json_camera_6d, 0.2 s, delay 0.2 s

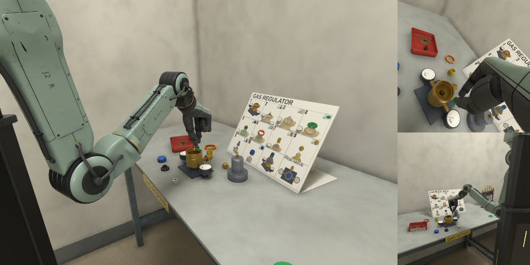R -6 28 858, 9 93 35, 50 -35 79, 0, tips 20 45 148, 22 66 151, 8 54 76, -14 52 67. Base. Camera 1235, -6 -95 -31
{"arm": {"position": [-0.006, 0.028, 0.858], "rotation": [-0.863, -0.100, 0.494, 0.496, -0.350, 0.795], "gripper": 0.000, "thumb": [0.020, 0.045, 0.148], "index": [0.022, 0.066, 0.151], "middle": [0.008, 0.054, 0.076], "ring": [-0.014, 0.052, 0.067]}, "base": [0.000, 0.000, 0.000]}

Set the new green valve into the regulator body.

{"arm": {"position": [-0.021, 0.032, 0.903], "rotation": [-0.883, -0.094, 0.459, 0.460, -0.358, 0.813], "gripper": 0.000, "thumb": [0.021, 0.053, 0.146], "index": [0.023, 0.057, 0.148], "middle": [0.008, 0.054, 0.076], "ring": [-0.013, 0.052, 0.067]}, "base": [0.000, 0.000, 0.000]}
